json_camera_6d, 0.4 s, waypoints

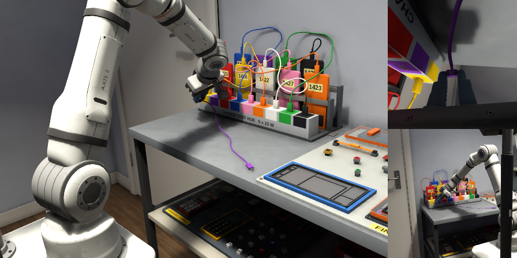R 18 -104 1202, -17 45 87, -82 43 -38, 15. Base. Camera 1152, -7 -94 -34
{"arm": {"position": [0.018, -0.104, 1.202], "rotation": [0.545, 0.783, -0.300, -0.821, 0.425, -0.381], "gripper": 0.015}, "base": [0.000, 0.000, 0.000]}

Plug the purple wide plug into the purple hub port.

{"arm": {"position": [0.005, -0.145, 1.179], "rotation": [0.847, 0.462, -0.264, -0.525, 0.647, -0.552], "gripper": 0.000}, "base": [0.000, 0.000, 0.000]}
